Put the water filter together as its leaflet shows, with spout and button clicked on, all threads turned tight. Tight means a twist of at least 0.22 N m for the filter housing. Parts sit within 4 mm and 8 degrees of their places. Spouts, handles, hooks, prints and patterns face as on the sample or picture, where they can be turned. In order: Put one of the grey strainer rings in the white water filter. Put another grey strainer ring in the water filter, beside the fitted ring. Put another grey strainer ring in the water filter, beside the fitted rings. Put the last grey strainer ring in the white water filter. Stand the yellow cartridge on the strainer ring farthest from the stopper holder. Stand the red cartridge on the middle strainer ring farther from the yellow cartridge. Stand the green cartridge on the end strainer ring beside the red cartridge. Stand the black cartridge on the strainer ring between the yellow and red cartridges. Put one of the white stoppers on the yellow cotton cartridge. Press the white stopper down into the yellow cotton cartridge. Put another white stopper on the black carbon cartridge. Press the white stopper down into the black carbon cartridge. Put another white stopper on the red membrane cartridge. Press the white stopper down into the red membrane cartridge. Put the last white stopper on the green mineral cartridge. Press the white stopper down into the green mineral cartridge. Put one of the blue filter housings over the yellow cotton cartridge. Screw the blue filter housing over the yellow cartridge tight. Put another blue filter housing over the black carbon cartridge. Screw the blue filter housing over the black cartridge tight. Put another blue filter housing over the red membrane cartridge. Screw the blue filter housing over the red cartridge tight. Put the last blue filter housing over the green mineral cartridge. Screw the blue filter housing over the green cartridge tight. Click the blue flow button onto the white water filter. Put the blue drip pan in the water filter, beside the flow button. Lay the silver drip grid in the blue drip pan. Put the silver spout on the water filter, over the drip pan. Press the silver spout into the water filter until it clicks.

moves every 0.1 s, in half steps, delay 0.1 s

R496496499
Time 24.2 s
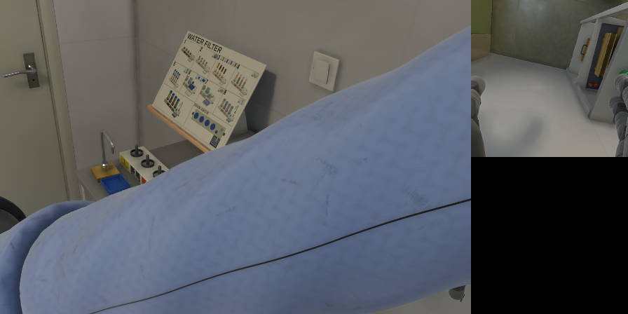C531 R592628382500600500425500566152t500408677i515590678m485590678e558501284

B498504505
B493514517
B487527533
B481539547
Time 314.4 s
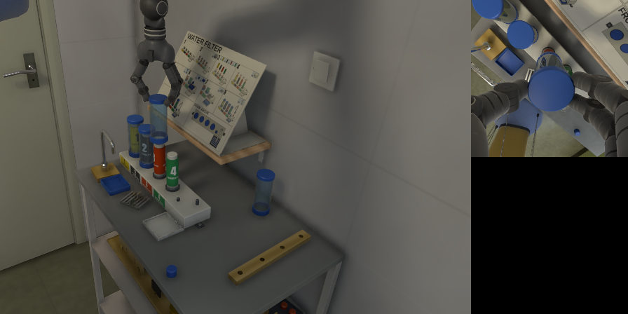C531 R453623535502600500599498483048t500465676i515535678m485535678e495488445

R498534502
R498548500502500498500
R496558499
R496564497
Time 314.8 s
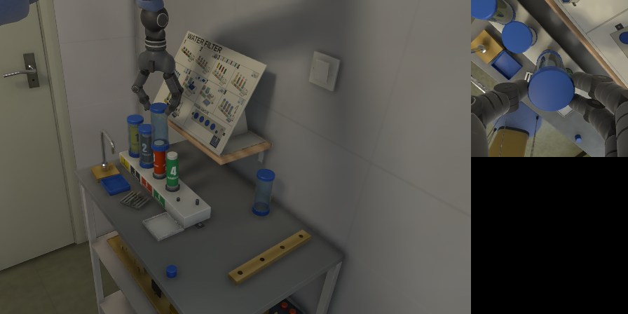C531 R453632535503600501599497483048t500465676i515535678m485535678e494493447

R496562499
R496564497
R498560498
R498548498
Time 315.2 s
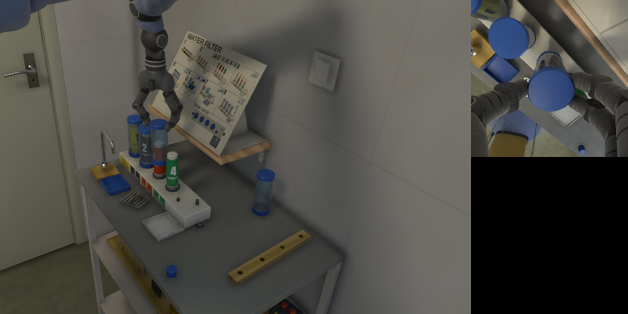C531 R453646535503600501599497483048t500465676i515535678m485535678e494502450

R498532500
R496514499
R496502497
hold
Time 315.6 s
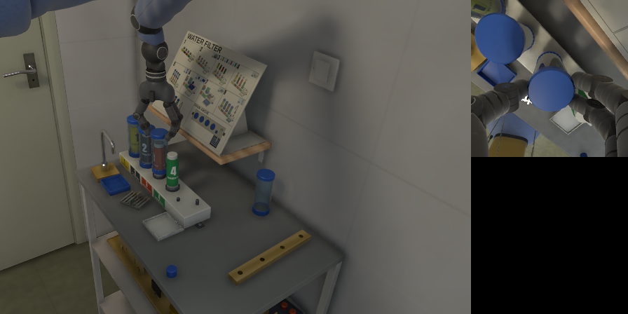C531 R453653535503600501599497483048t500465676i515535678m485535678e493508452

hold
hold
R498496500
hold
R498494500
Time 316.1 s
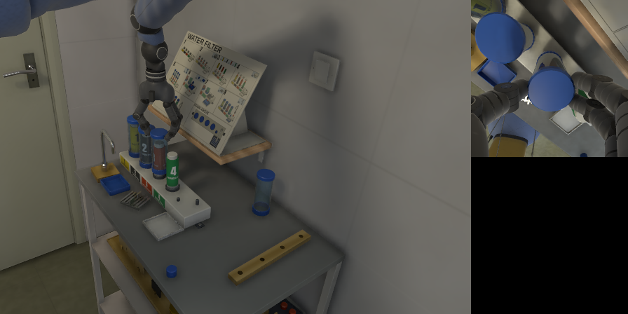C531 R453653535503600501599497483048t500465676i515535678m485535678e493508452

hold
hold
hold
R497502495
R495508493500500502500
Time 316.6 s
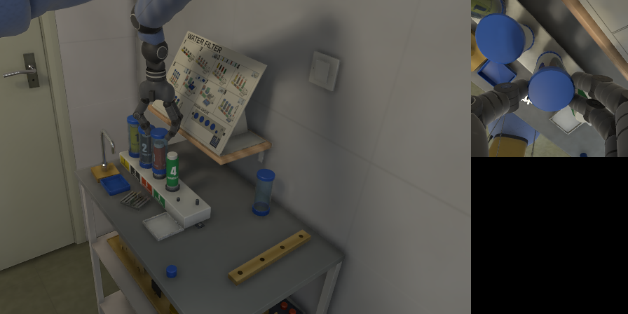C531 R453652535503600501599497483048t500465676i515535678m485535678e493508451

R495512493
R497510495
R496508497
R496506499500502500500
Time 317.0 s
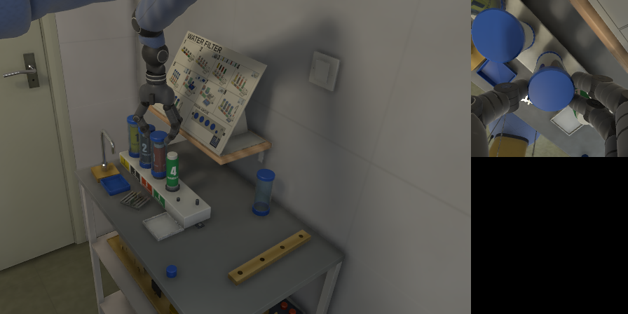C531 R453655535502600501599498483048t500465676i515535678m485535678e494510451

R496502497500514500500
R496502497500528500500
R498502498500538502500
R498502498500544502500e507522497
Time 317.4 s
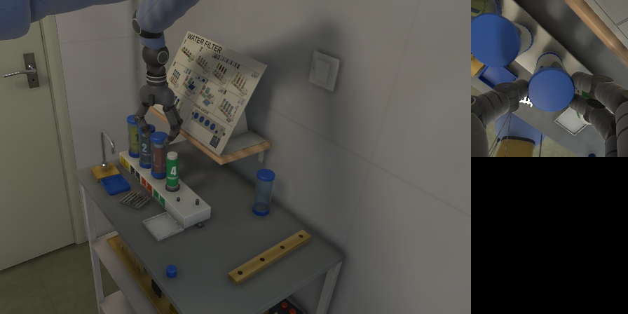C531 R453656535502600501596499474048t500465676i515535678m485535678e494512451

R498502498500566502500
R498502498500590502500
R496502497500604500500
R496502497500606500500
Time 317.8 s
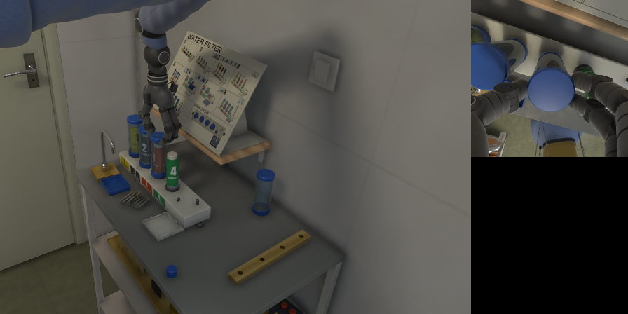C531 R453656535500600500574500433047t500464676i515535677m485534678e497517450

R496502497502608500500
R496500497502608500500
R497500495500606500500e507542495
R494500497500606500500
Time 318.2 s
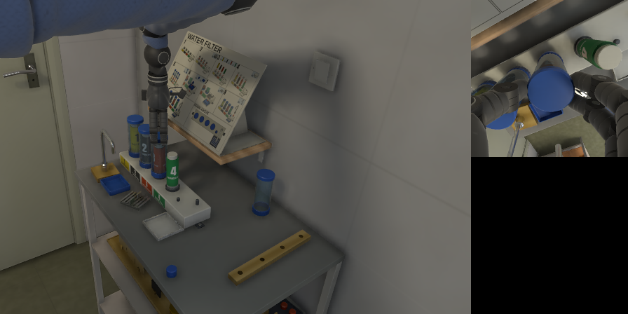C531 R453656535500600501507501400048t500464676i515535677m485534678e501526447

R494500497500606500500
R494500497500606500500e503542494
R494500497500606500500
R494500497500604500500
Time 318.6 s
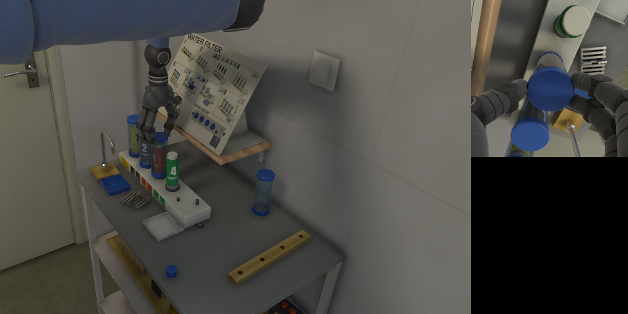C531 R454656535500600500436500423048t500464676i515534677m485534678e502533446

R494500497500604500500e501536494
R494498497500602500500
R492498499500602500500
R492498499502602500500
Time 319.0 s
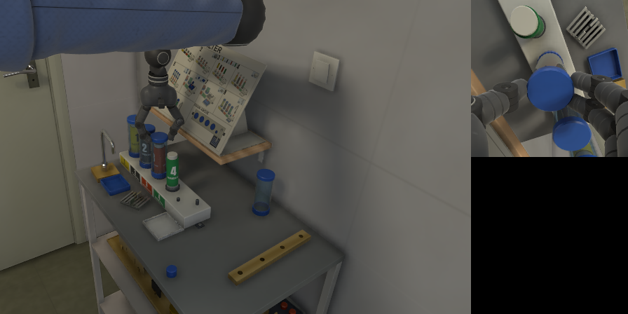C531 R454656535500600500401501487048t500464676i515534677m485534678e503540444

R492498499502600500500e499532496
R494498499500600502500e496526499
R494498499500602502500
R492498499500602500500
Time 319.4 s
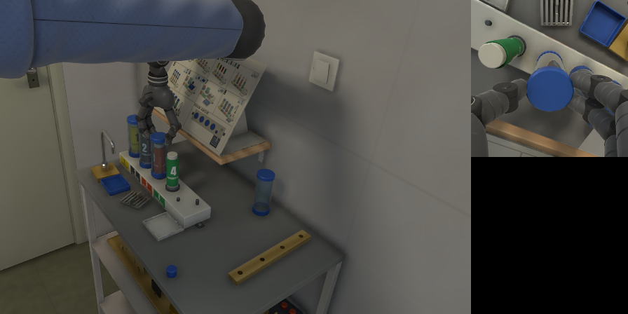C531 R454656535500600500417500556048t500463676i515534677m485533678e504546443

R492498499500602500500
R494498501502602500500t500521494i500486497m500486497
R494498501502602500500e497524495
R494496501502602502500
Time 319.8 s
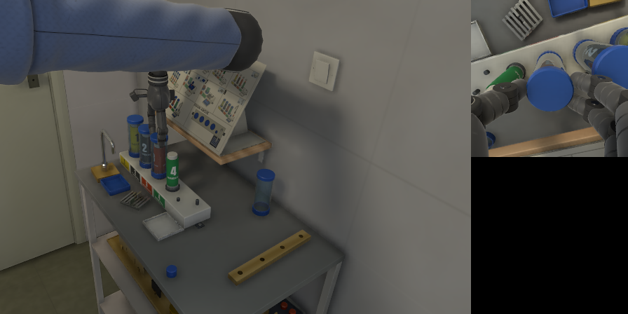C531 R454656535501600500476500597048t500463676i515534677m485533678e503552442

R494496501502602502500e495510503
R494498501500592500500t500515496i500490498m500490498e495500503
R496496501500558500500t500504499i500497499m500497499e497492504
Rt500499500i500501500m500501500
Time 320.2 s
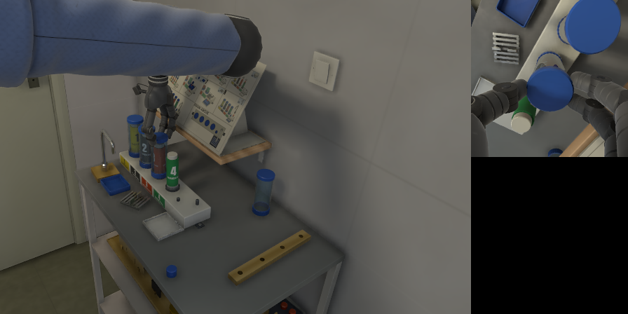C531 R454656534500600500545500589048t500463676i515534677m485534678e503553442

Rt500498500i500502500m500502500e500490502
Rt500497500i500504500m500504500
Rt500496500i500505500m500505500
R496496499500502500500t500496500i500505500m500506500
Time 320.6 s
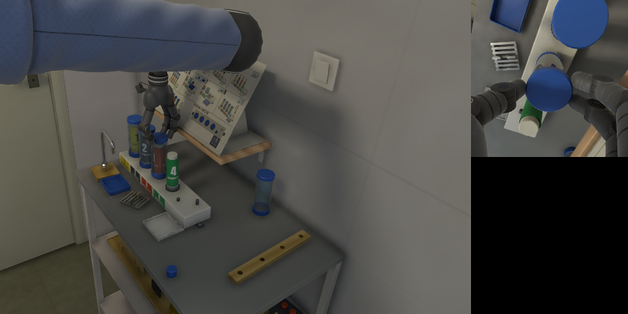C531 R454656535500600500553500585053t500460677i515536677m485536678e503551442

Rt500498500
Ri500502501
R498498498
hold
hold
